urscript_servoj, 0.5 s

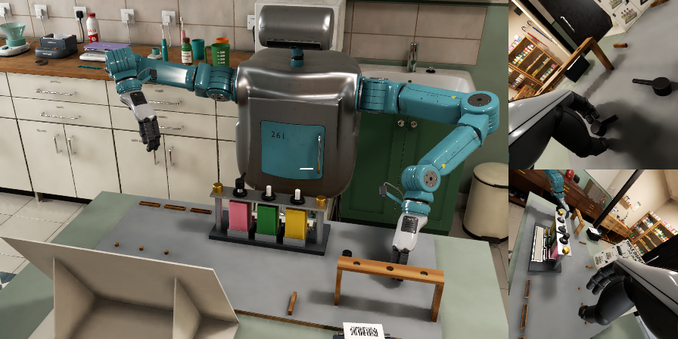R joints 145 77 -112 108 115 -71 -13, 463 -328 253, -1 1 -100, 72 70 0, 32, tips 15 23 124, 24 70 125, 6 70 125. L joints 115 66 -123 107 62 -41 48, 552 337 31, 0 0 -100, -99 12 0, 38, tips 15 -21 124, 24 -73 125, 7 -74 125. Torso joints 242. Base. Camera 1622 247 834, -86 -21 -46, -24 97 0
servoj([2.5343, 1.3401, -1.9620, 1.8847, 2.0001, -1.2406, -0.2198]) # right
rq_move(170) # right
set_thumb([0.015, 0.023, 0.124]) # right
set_index([0.024, 0.070, 0.125]) # right
set_middle([0.006, 0.070, 0.125]) # right
servoj([2.0152, 1.1540, -2.1418, 1.8628, 1.0785, -0.7220, 0.8459]) # left
rq_move(154) # left
set_thumb([0.015, -0.021, 0.124]) # left
set_index([0.024, -0.073, 0.125]) # left
set_middle([0.007, -0.074, 0.125]) # left
set_torso([0.242])
set_base([0.000, 0.000, 0.0000])

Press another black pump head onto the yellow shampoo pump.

rq_move(169) # right
servoj([2.0120, 1.1544, -2.1419, 1.8618, 1.0757, -0.7192, 0.8475]) # left
rq_move(217) # left
set_thumb([0.015, -0.031, 0.124]) # left
set_index([0.024, -0.063, 0.125]) # left
set_middle([0.007, -0.063, 0.125]) # left
